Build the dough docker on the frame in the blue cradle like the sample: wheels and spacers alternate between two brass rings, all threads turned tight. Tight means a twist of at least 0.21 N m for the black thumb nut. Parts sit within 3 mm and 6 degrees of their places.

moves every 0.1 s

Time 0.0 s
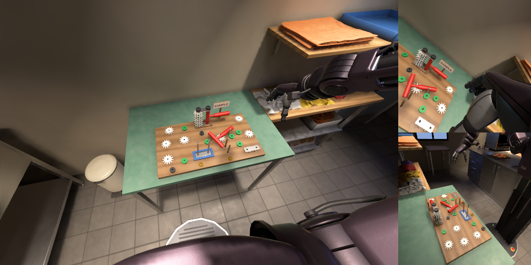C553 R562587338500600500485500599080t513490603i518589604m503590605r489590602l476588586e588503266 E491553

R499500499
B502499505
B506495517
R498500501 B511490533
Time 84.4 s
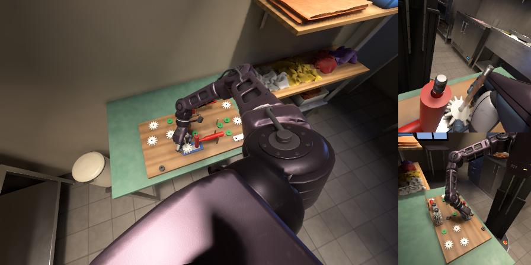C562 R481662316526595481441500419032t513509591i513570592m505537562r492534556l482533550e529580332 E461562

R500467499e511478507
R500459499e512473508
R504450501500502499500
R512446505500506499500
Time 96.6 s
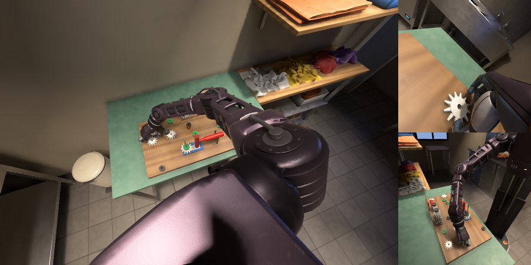C562 R434671329500600500407500464032t512508591i512571592m505537562r492533556l482532550e510594323 E461562

R499511499
R500508499
R500505499
hold
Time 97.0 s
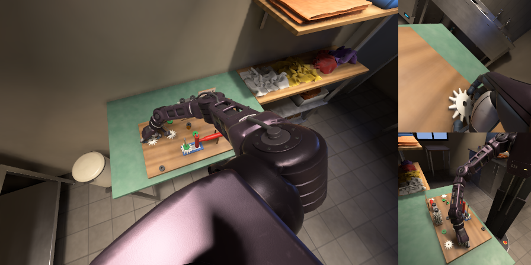C562 R434675329500600500407500464032t512508591i513570592m505537562r492533556l482532550e508596321 E461562

hold
Rt501504499i501494499
Rt501508500i500495500
Rt500503500i500498500m500500499r500501498l501501499
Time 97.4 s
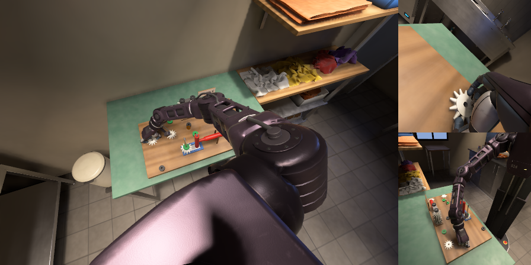C562 R434675329500600500407500464026t513512591i513566591m505537562r492533556l482532550e508596321 E461562

Rt500503499i500497499m500500497r500500498l501501498
Rr500500497
Rm500500497l500500498
R500498499t500502500m500500498r500500498
R502491498i500498500r500501498
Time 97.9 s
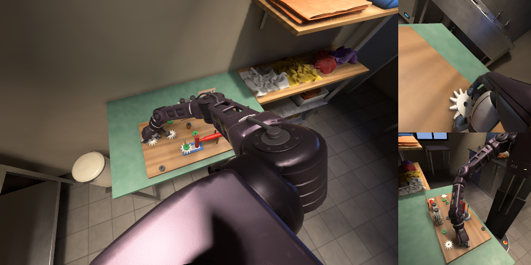C562 R434675329500600500407500464024t513514590i513565591m505537558r492534552l482533547e508596321 E461562

R506481497500498500500m500500499l500500499
R516470495500494500500i500498500
R526461493500491500500e533473522
R535457490500488500500
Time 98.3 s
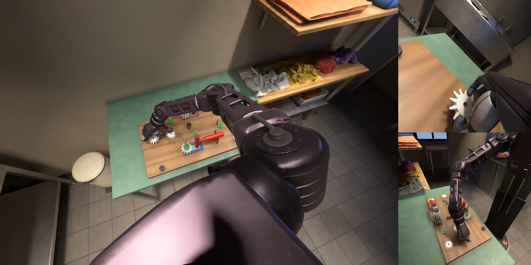C562 R440665327500600500409500458024t513514590i513565591m505537558r492535551l482533546e517589327 E461562

R540457488500486499500t500503500i500498500
R544458487500484499500
R545461486499483499500
R547463486499483500500
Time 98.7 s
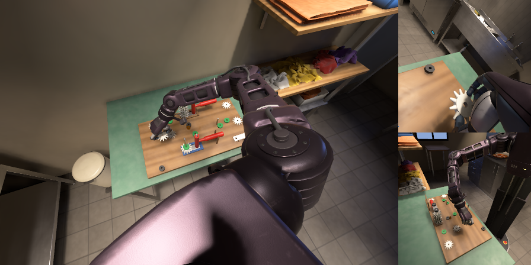C562 R456649323500600501419501441023t513514591i513565591m505537557r492535551l482533546e533579332 E461562

R548466486499482500500
R548472486499482499500
R546479487499483499500
R535493490499487499500
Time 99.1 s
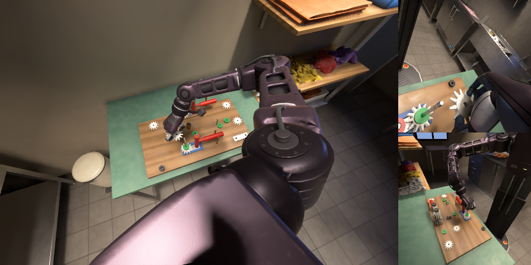C562 R474637318500600501435501424023t513514591i513565591m505537557r492535551l482533546e549571331 E461562

R522505493499492500500
R509508496499496500500
hold
R500501499500499499500
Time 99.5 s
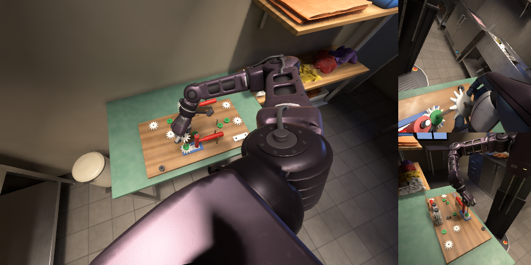C562 R480639316499600500440500420023t513514591i513565591m505537557r492535551l482533546e552571329 E461562

hold
hold
R500500499
R500502498
R501503498e500497501
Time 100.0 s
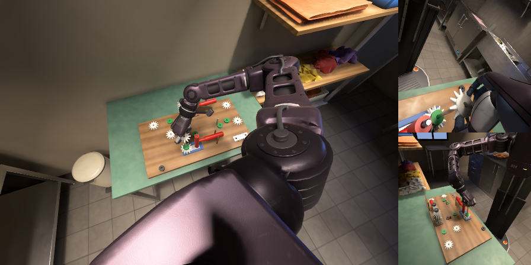C562 R480639316500600500441500419023t513514591i513565591m505537557r492535551l482533546e552571330 E461562

R500504498
R499505499
R499506499
R500505499
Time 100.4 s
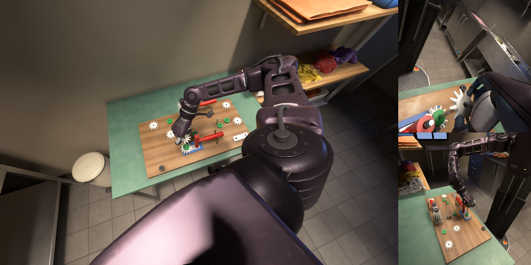C562 R480641316500600500441500419023t513514591i513565591m505537557r492535551l482533546e551571330 E461562

hold
hold
hold
R499505499495500494500t501502499
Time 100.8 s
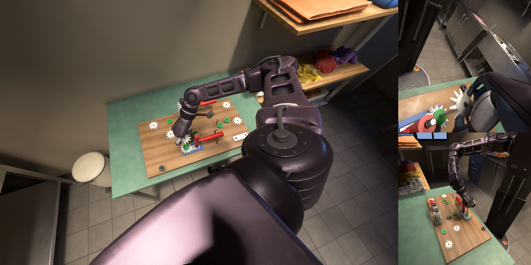C562 R480642316500600500441500419023t512515591i513565591m505537557r492535551l482533546e551571330 E461562

R498512500491500487500
R497520501488501483500m500500501r500500501
R498527501489500483500t500501500l500500501
R498534500491500487500
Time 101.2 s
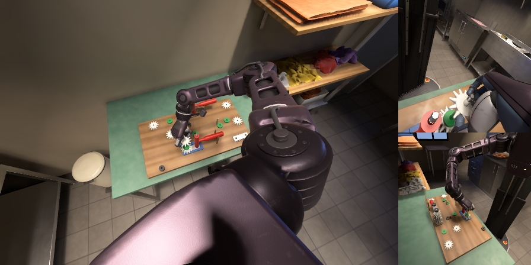C562 R481650316521597485441500419023t513515590i513564591m505537558r492535552l482533547e541577331 E461562

R499535499494500492500t500501500m500500501
R500534499497500496500r500500501
R500529499
R500518499
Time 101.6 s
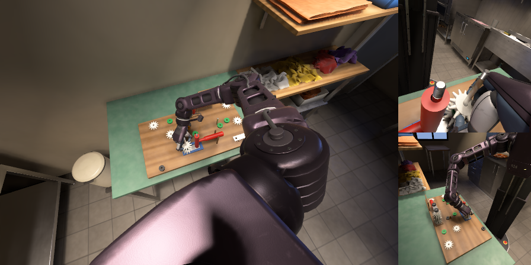C562 R481662316526594480441499419023t513515590i513564591m505537559r492535553l482533547e533585329 E461562

hold
Ri500499500
Rl501500501
hold
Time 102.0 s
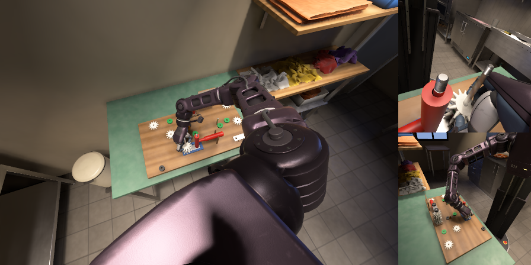C562 R481663316526595481441500419023t513515590i513565591m505537559r492535553l482533548e533586329 E461562

Ri500499500m500500501
Rt500498500i500502500m500500502r500500501l500500501
Rt499495501i499504501m500500503r500500502
Rt499494501i499505500r500499502l500500502
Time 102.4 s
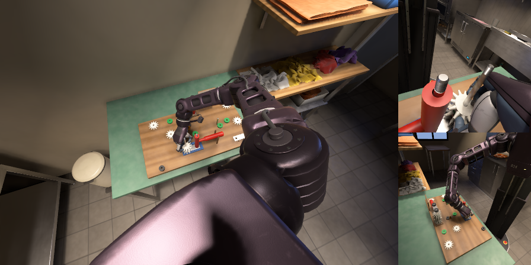C562 R481663316526595481441500419028t512511591i513567592m505537562r492534554l482533549e533586329 E461562

Rt500495501i500504500r500500501
Rt501498500i500502500r500500501
R499499499
R499498499
R499495499
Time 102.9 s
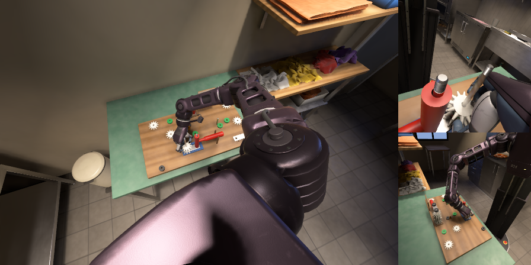C562 R481663316526595481441500419032t513508591i513570592m505537562r492534555l482533550e533586329 E461562

R500490499
R500483500e506488505
R500476500e508484506
R501464501501500502500e515478507
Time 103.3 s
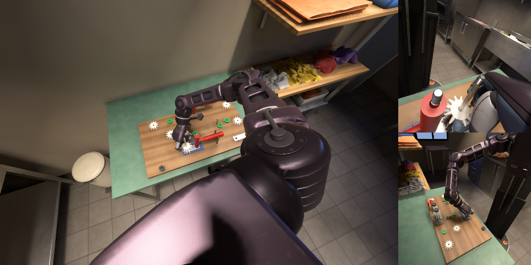C562 R481657316526595481441500419032t513508591i513570592m505537562r492534555l482533550e535582331 E461562

R503452504503501504500
R508448512507501508500
R514454521511502514500
R518475529514502520500
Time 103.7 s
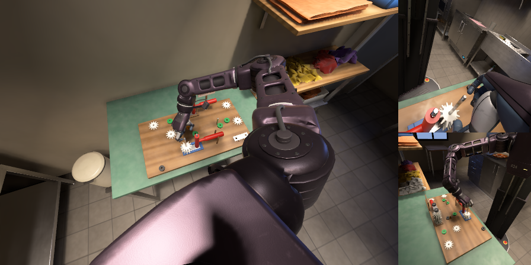C562 R483639321515598489440501420032t513508591i513570592m505537562r492534555l482533550e547571332 E461562

R520503533516502523500
R519531531516502521500
R515549525514502517500
R511556518511502512500
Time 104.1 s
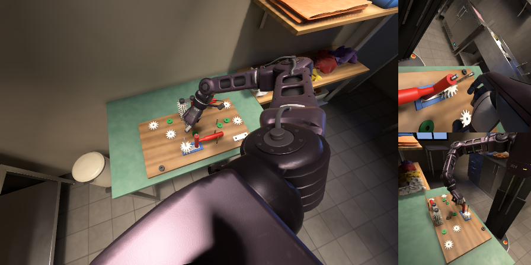C562 R489647333488599509437499422032t513508591i513570592m505537562r492534555l482533550e559571326 E461562

R507557512507501508500e492526495
R504551506504501504500
R501539502
R500523500502500501500
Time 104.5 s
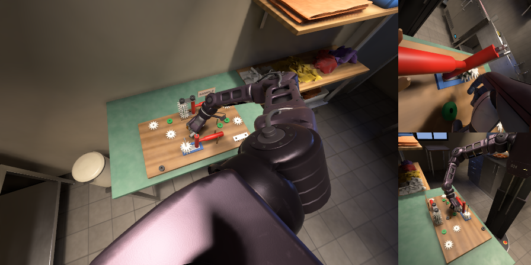C562 R491666337480597516436500423032t513508591i513570592m505537562r492534555l482533550e555580324 E461562

R500510499
hold
hold
hold
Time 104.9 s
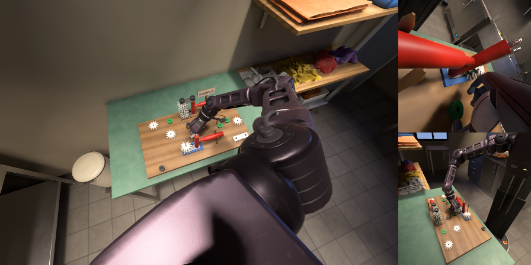C562 R491669337480596517437500423032t513508591i513570592m505537562r492534555l482533550e555582324 E461562

R498505500t500504500i500499500
R496511501i500496500m500500499r500500499l500500499
R496513501t500503499i500495499m500500501r500499500l500499500
R497511501t500499500i500499500m500500501
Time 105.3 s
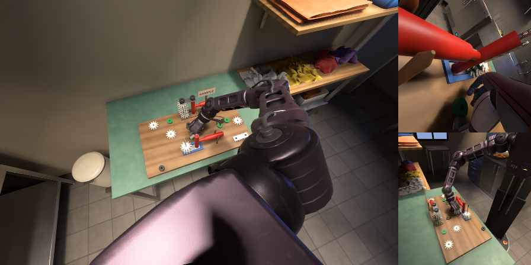C562 R490673338480596517437500423027t513512591i513566591m505537562r492534555l482533550e553585323 E461562

R498508500t500506499i501494499m500500499r500500499l500500499
R499505500t500502500i500498500m500500499r500501500l500501500
Rt501505499i501495499m500500498r500500499l500501499
R500501500500500499500t500499500i500501501m500500501r500500501l500500501
